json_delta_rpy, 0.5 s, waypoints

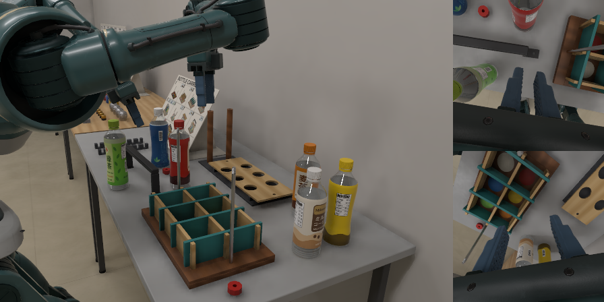R 471 -122 1065, -3 -12 -99, 89 45 -8, 56. L 406 85 982, 34 -9 -94, -33 -94 -3, 16. Base. Camera -190 -791 1262, 70 63 -33, 67 -74 2

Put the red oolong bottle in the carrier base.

{"right": {"position": {"x": 50.1, "y": 139.8, "z": -36.6}, "rotation": {"roll": 15.3, "pitch": 3.2, "yaw": -33.8}}, "left": {"position": {"x": 23.0, "y": 110.1, "z": 88.8}, "rotation": {"roll": 4.2, "pitch": 6.3, "yaw": 0.4}}, "base": {"forward": -0.2, "left": 0.0, "turn_left": 0.0}}
